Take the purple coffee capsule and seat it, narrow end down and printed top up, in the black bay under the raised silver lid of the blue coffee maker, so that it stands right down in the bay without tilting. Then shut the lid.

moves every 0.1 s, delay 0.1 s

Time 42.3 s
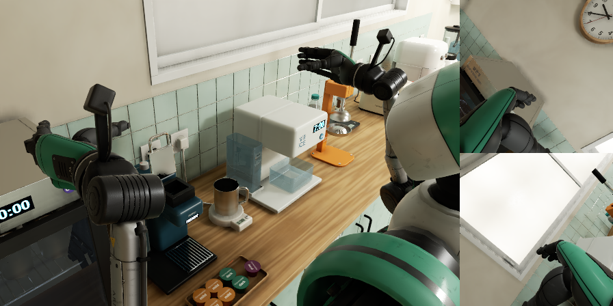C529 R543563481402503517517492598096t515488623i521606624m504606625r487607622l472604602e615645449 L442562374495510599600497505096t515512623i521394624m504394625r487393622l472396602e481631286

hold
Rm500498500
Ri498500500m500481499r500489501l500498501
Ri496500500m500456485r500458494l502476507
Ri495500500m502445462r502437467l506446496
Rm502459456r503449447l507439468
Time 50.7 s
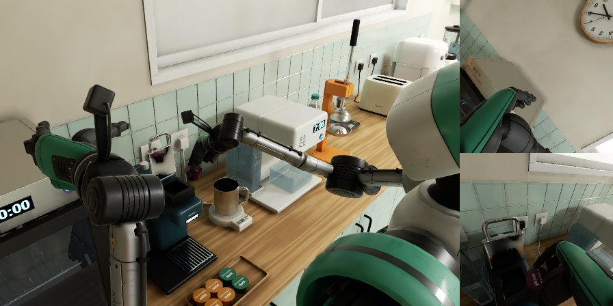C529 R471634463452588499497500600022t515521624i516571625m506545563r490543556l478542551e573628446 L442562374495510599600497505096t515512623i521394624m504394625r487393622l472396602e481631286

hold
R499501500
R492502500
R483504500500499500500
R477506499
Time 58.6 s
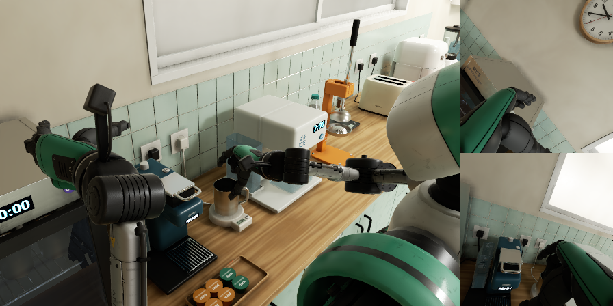C529 R496624435451584524469458585055t515499624i515594625m506543574r490540566l479539559e586632452 L442562374495510599600497505096t515512623i521394624m504394625r487393622l472396602e481631286

hold
R500499500
hold
hold
hold
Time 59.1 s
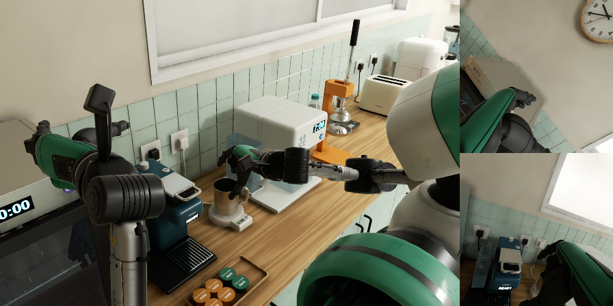C529 R496624435451584524469458585055t515499624i515594625m506543574r490540566l479539559e586631452 L442562374495510599600497505096t515512623i521394624m504394625r487393622l472396602e481631286

hold
hold
hold
hold
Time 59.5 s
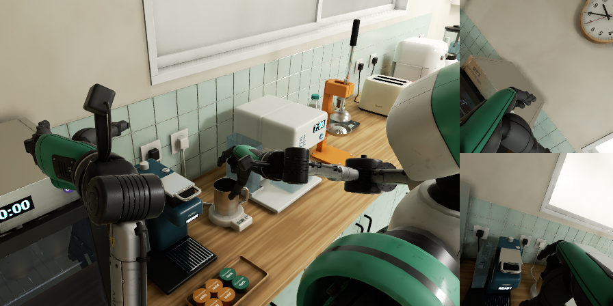C529 R496624435451584524469458585055t515499624i515594625m506543574r490540566l479539559e586631452 L442562374495510599600497505096t515512623i521394624m504394625r487393622l472396602e481631286

hold
hold
hold
hold
hold
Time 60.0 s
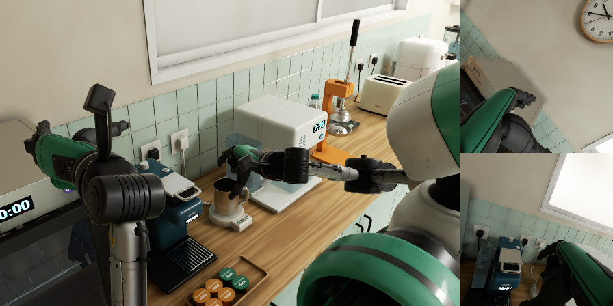C529 R496624435451584524469458585055t515499624i515594625m506543574r490540566l479539559e586631452 L442562374495510599600497505096t515512623i521394624m504394625r487393622l472396602e481631286

done
